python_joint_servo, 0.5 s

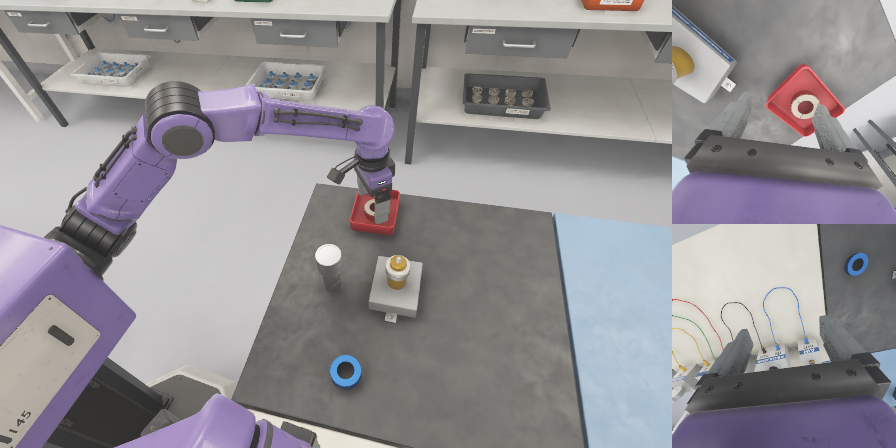R joints 124 -13 55 16 16 -144 86, 586 -28 307, 0 0 -100, 0 100 0, 94. L joints 141 19 -33 72 30 -77 21, 505 559 107, 1 0 -100, -64 77 0, 86. Torso joints 621. Base. Camera 668 -23 756, -26 59 -76, 94 33 -7
right.servo_j([2.159, -0.232, 0.968, 0.283, 0.281, -2.516, 1.493])
right.gripper.move(0.094)
left.servo_j([2.455, 0.334, -0.576, 1.260, 0.526, -1.340, 0.358])
left.gripper.move(0.086)
torso.move(0.621)
base.move(0.000, 0.000, 0.000)

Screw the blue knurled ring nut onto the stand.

right.servo_j([2.158, -0.232, 0.967, 0.282, 0.279, -2.513, 1.491])
left.servo_j([2.557, -0.092, -0.546, 1.497, 0.798, -1.414, 1.225])
left.gripper.move(0.090)
